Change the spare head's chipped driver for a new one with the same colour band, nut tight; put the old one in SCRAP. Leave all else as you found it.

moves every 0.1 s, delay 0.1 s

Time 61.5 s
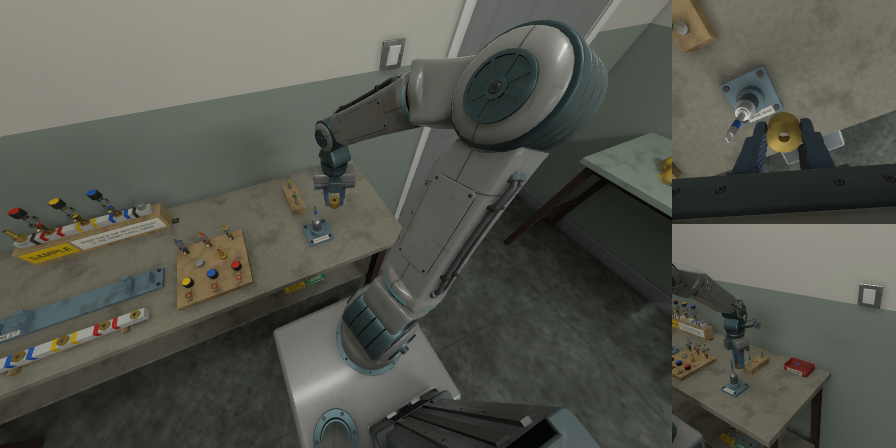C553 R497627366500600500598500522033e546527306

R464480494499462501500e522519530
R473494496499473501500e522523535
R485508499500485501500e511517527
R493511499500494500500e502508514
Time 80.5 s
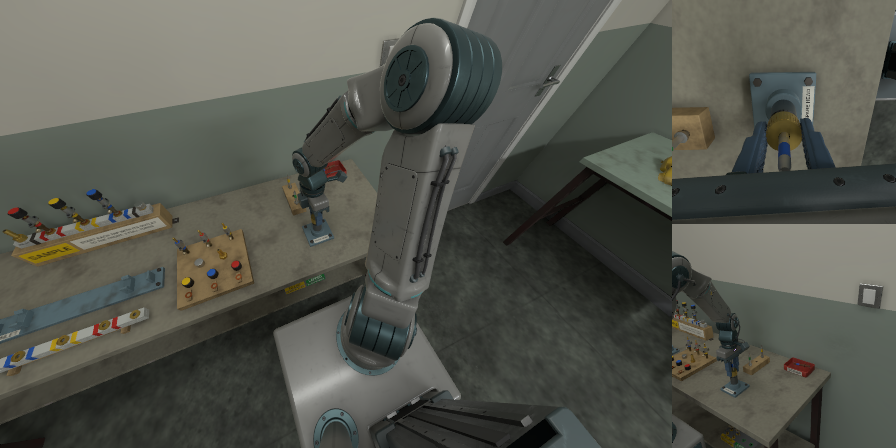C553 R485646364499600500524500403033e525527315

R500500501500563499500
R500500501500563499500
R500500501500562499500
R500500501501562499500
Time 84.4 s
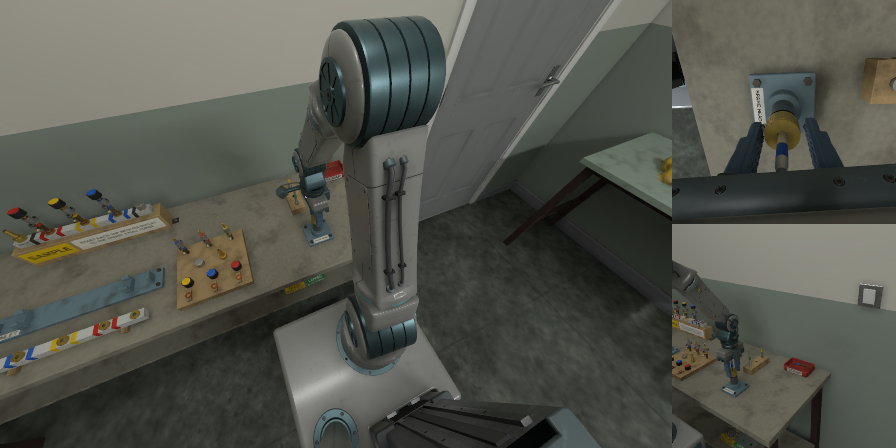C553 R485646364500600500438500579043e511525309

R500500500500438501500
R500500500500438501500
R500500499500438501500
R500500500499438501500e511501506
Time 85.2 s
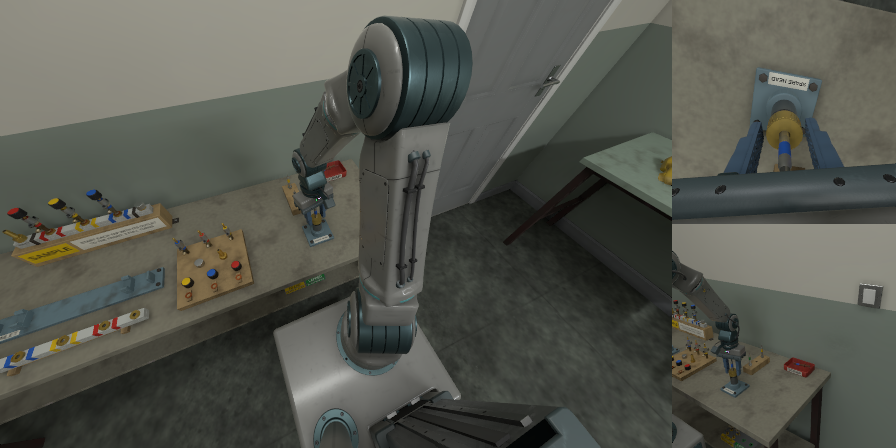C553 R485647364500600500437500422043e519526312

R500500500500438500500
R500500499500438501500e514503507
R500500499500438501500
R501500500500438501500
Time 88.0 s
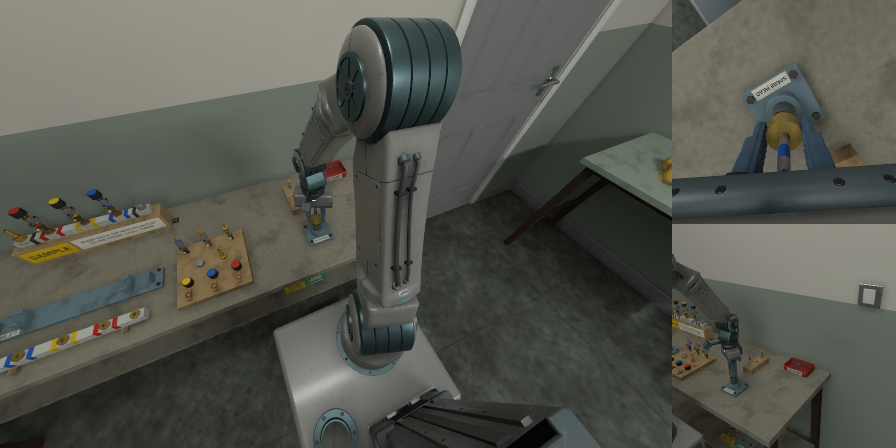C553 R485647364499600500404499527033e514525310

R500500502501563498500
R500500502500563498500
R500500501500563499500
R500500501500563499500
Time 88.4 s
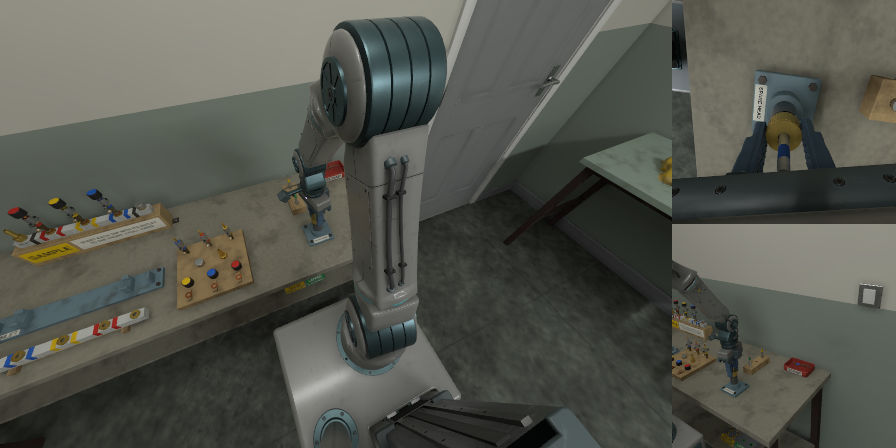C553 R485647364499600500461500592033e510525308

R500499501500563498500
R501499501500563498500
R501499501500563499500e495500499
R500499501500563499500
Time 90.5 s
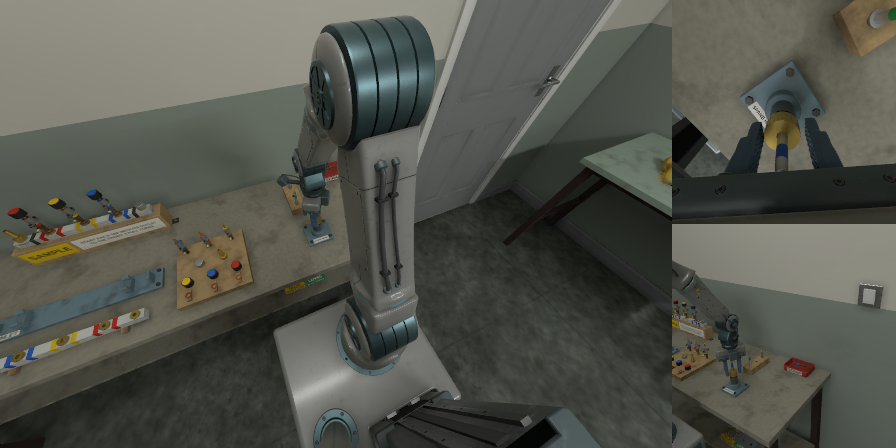C553 R485647364500600500489500599042e510525308

R500500500499438500500
R500500500499438501500
R500500500500438501500
R500500500500438501500
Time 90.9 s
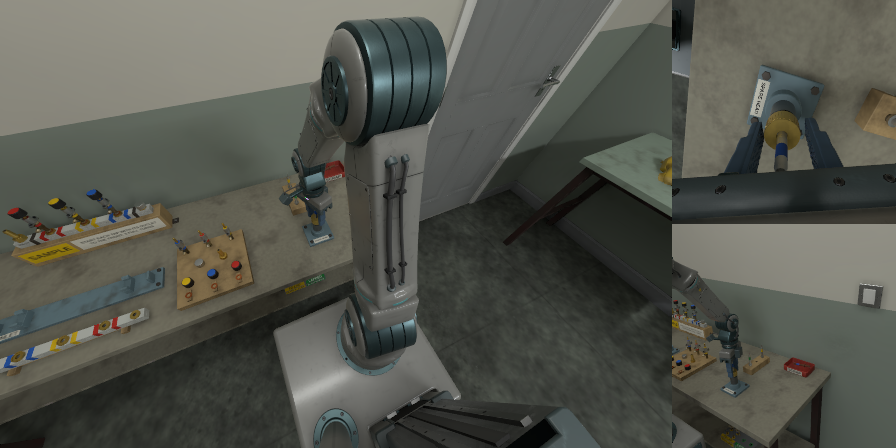C553 R485647364500600500416500554042e513525309

R500500499500438501500e512501505
R501500500499438501500
R501500500499438501500
R499500500500437501500
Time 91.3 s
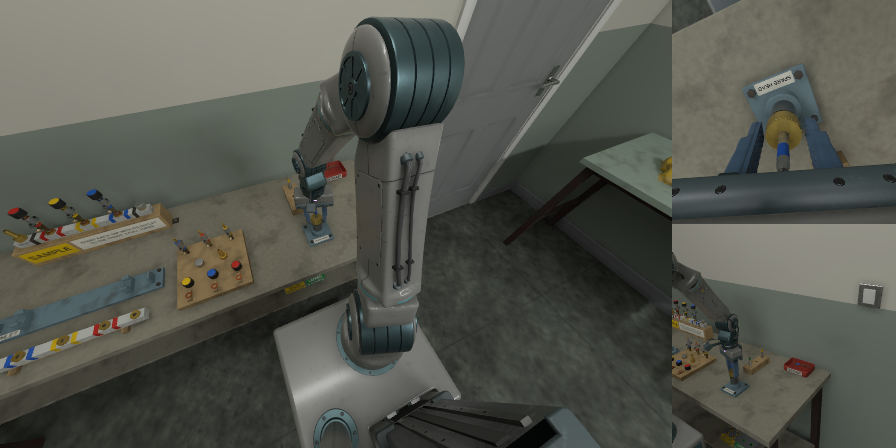C553 R485647364500600500405500468042e517526312

R499500500500437501500
R500500500500438501500
R500500500500438501500
R500500499500438501500
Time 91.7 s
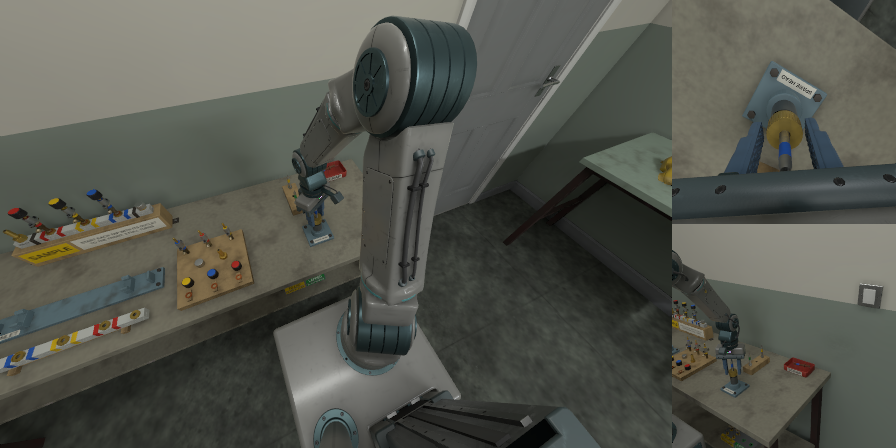C553 R485647364500600500467500406042e521527313

R501500499500438500500
R500500500500438500500
R500501500500438501500e518506509
R500500500500453501500
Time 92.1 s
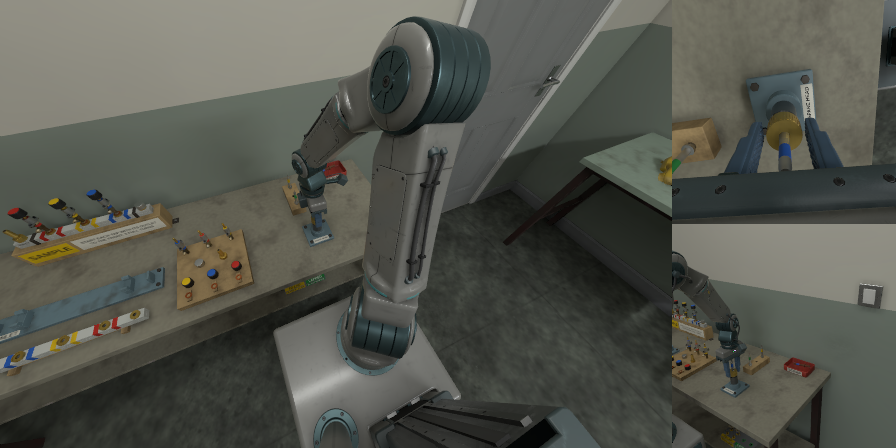C553 R485647364500600500553500415042e527528316

R501500500500478501500
R499500500500495500500
hold
R500500500500500500460
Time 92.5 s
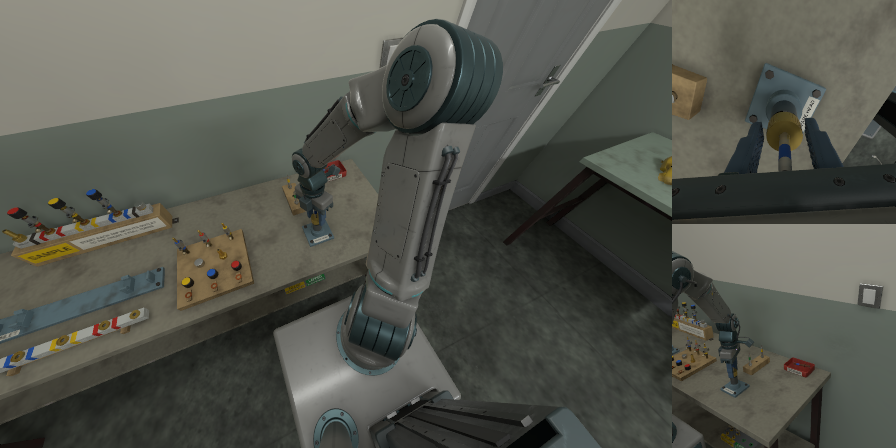C553 R485647364500600500576500435042e529529317

R500499500500500500460
R499499501500500500467
hold
hold
R500499501500516500500
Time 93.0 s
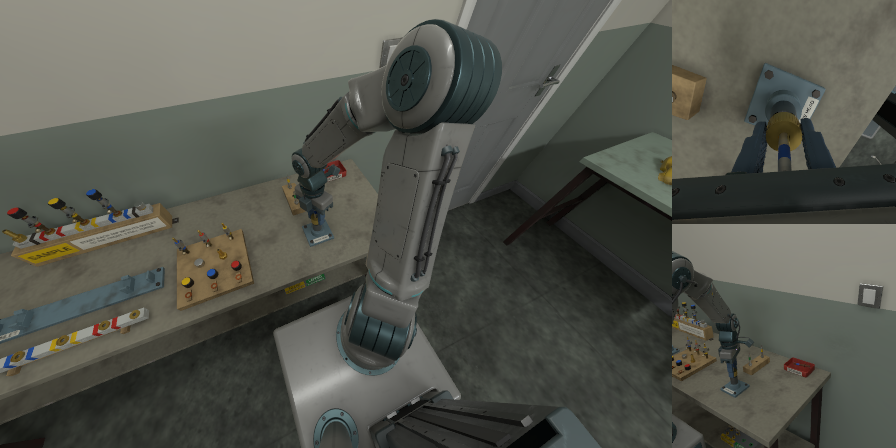C553 R485647364500600500576500436033e529529317

R500500501500539500500
R500500501500556499500
R500500501500561499500
R500499501500562499500
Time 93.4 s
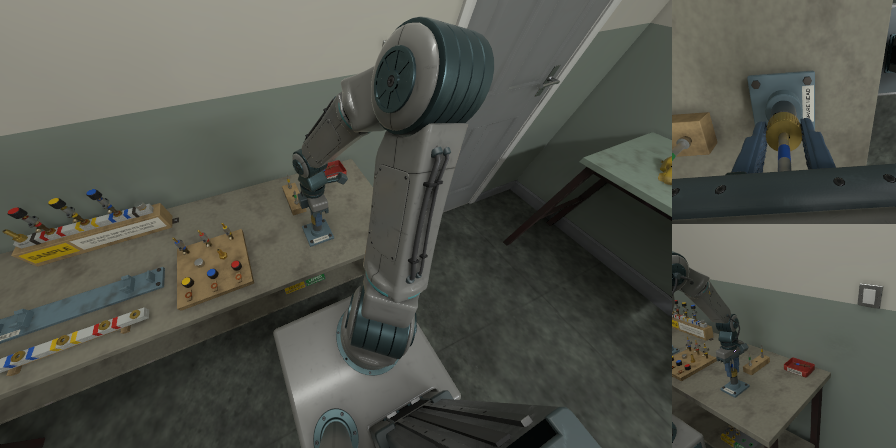C553 R485647364499600500519500402033e524527315

R500499501500562499500
R500499501500562498500
R500499501500562498500
R500499501500562499500
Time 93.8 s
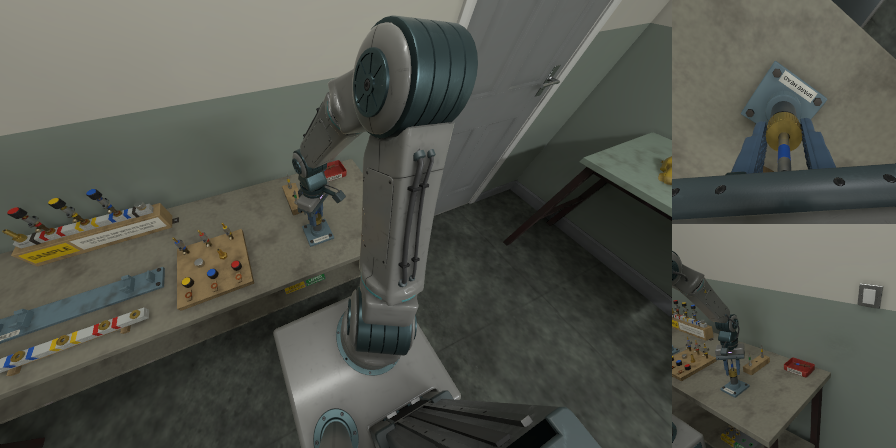C553 R485647364500600500436500423033e518526312

R500499501501561499500
R500499501501561499500
R500499501501561499500
R500499501500561498500e494499498
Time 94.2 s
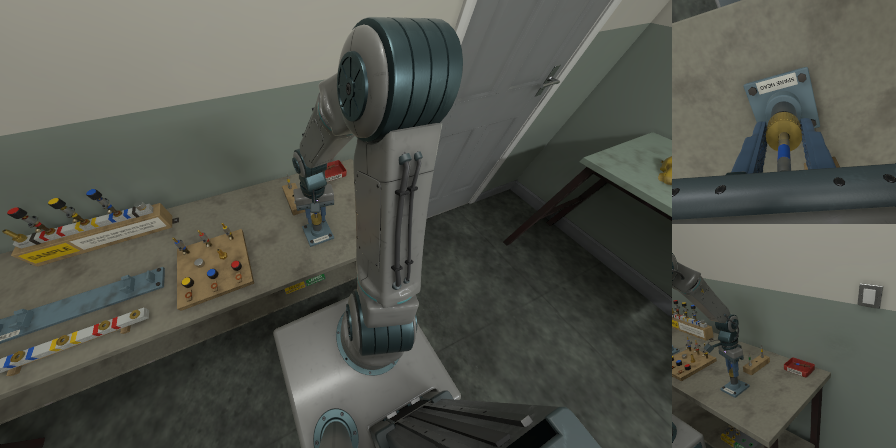C553 R485647364499600500401499490033e515526311

R500499501500561498500
R500499501500555499500
R500499501500546499500
R500499501500534499500
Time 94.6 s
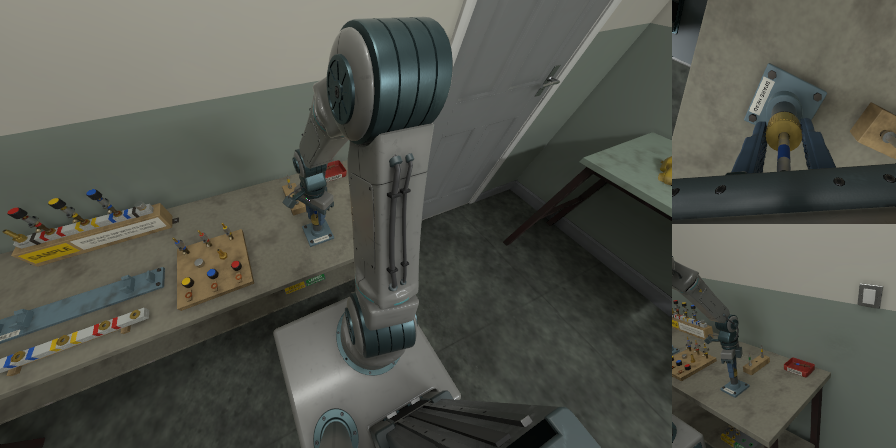C553 R485647364499600500430499571033e512525309

R500499501500525499500
R500499501500519498500
R500499501500518499500
R500499501500516499500
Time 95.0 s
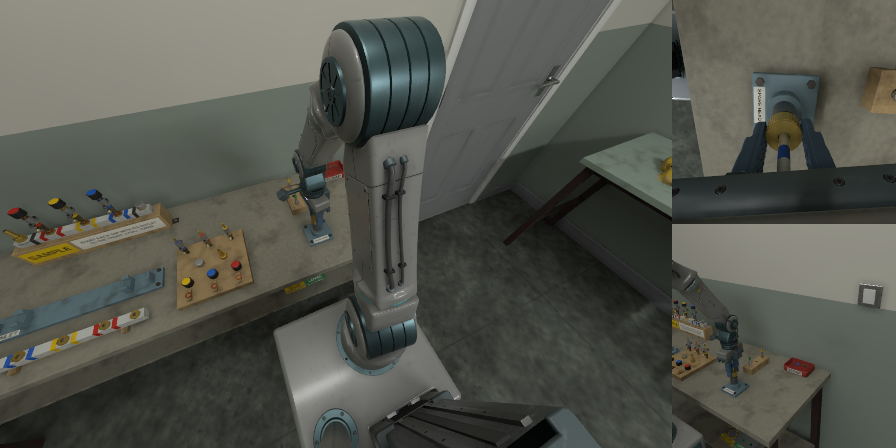C553 R485647364500600500454499589033e511525308

R500500500500499500500
hold
hold
hold
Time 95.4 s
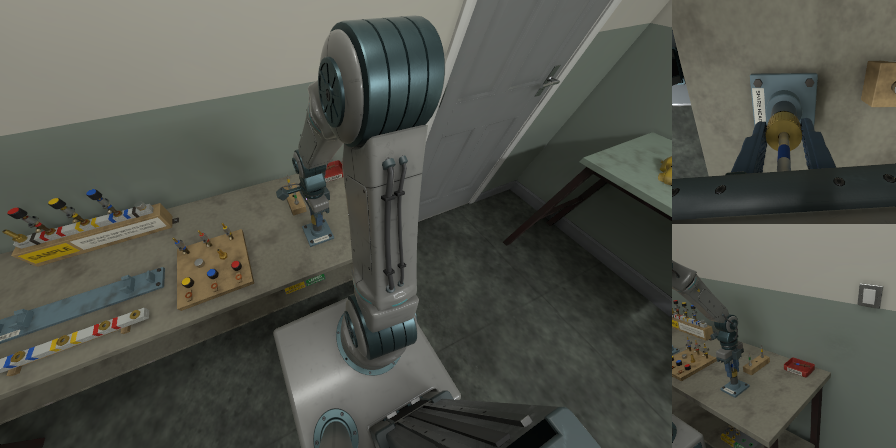C553 R485647364500600501454499589033e511525308

hold
R500500500500499500523
hold
hold
hold
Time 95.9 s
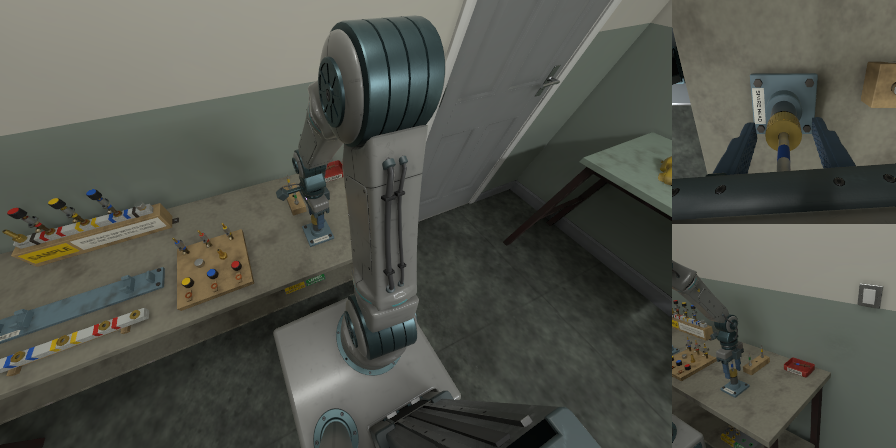C553 R485647364499600501454499589056e511525308

hold
R500487500
R500468501
R500449501501497501500
R500439500503493502500
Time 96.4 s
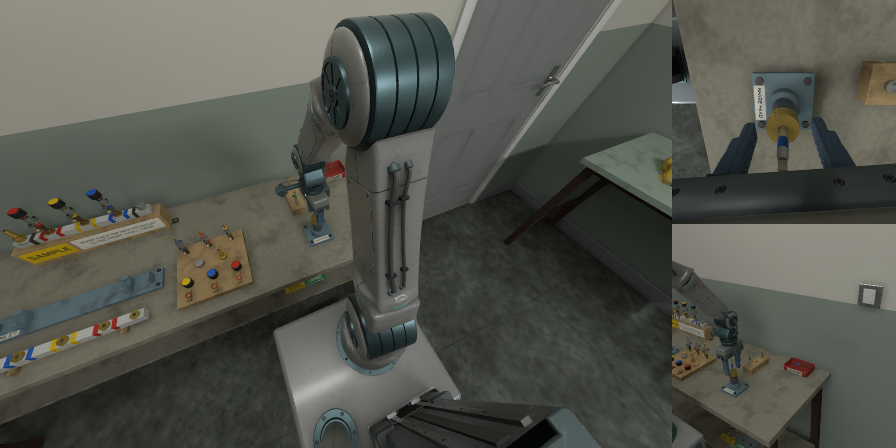C553 R485638364500600501453499588056e513522300

R502441494510483503500
R506449487517471504500
R508461481518468503500
R509471481515475501500
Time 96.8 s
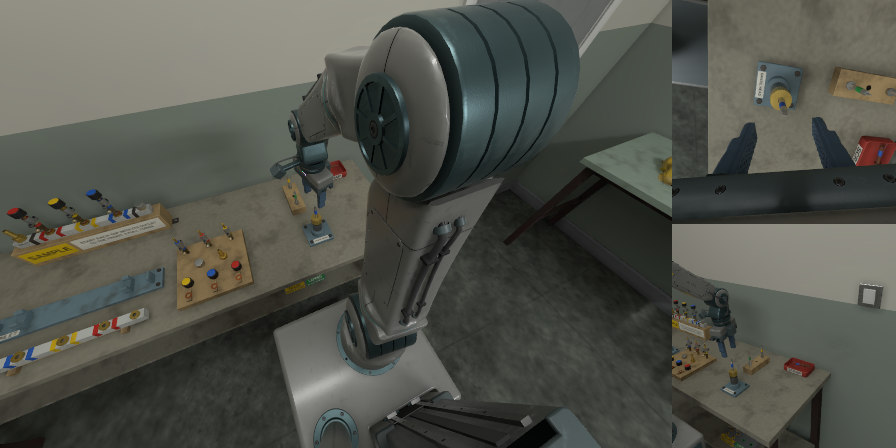C553 R486615360493598517430483569056e521519274

R506484487509485500500
hold
R500500500500499500500
hold
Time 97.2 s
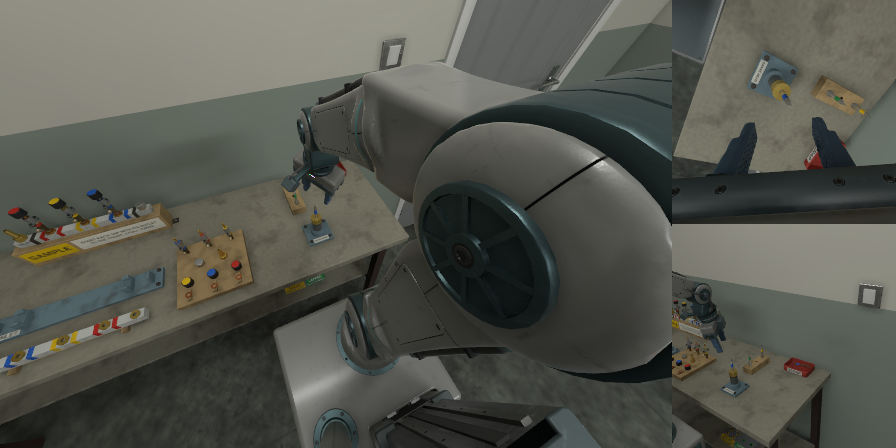C553 R488609355489596527418476552056e524520264

hold
hold
hold
hold
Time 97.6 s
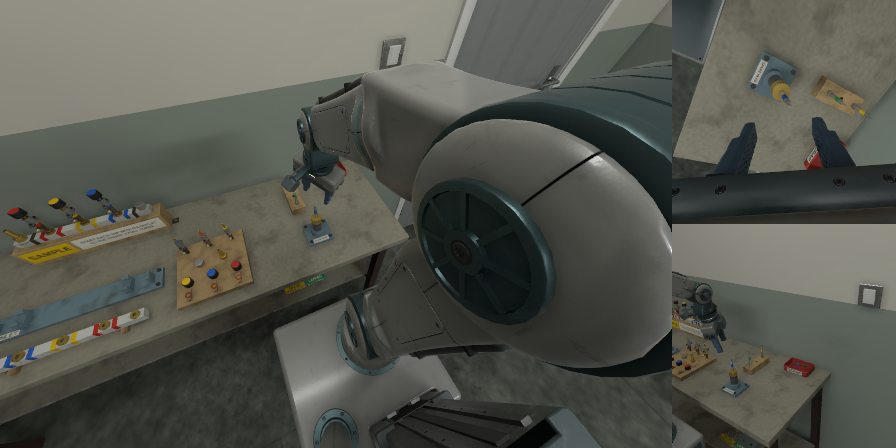C553 R488609355489596526418476552056e524520264

hold
hold
hold
hold
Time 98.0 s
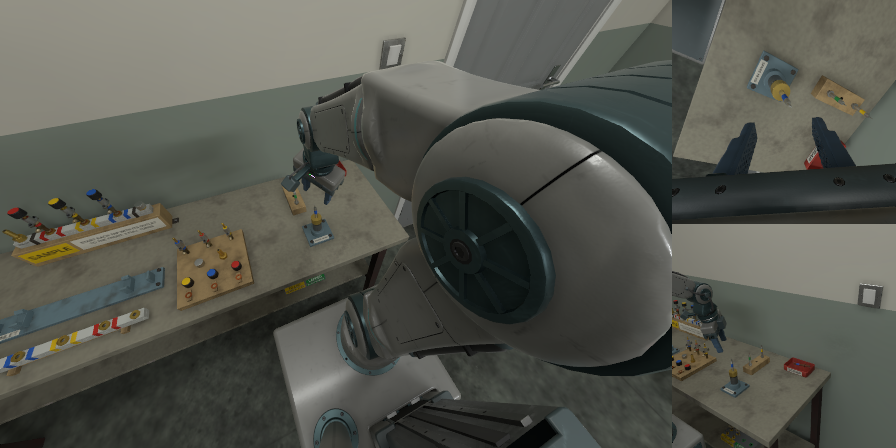C553 R488609356489596526418476552056e524520264

hold
hold
hold
hold
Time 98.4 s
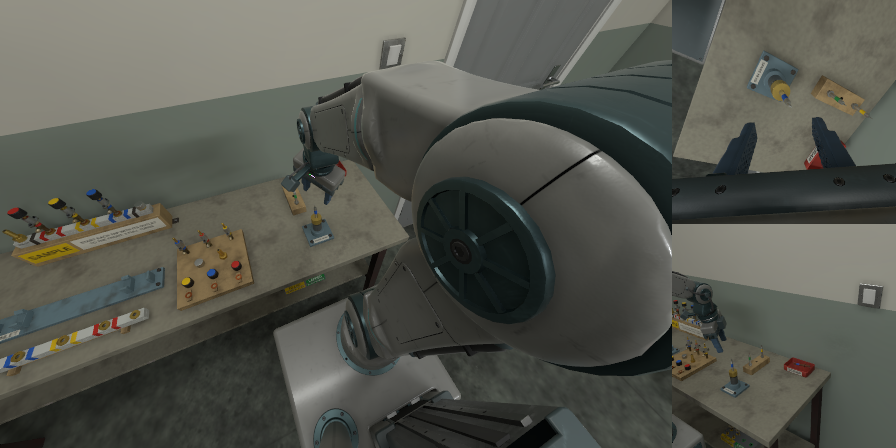C553 R488609356489596526418476552056e524520264

done
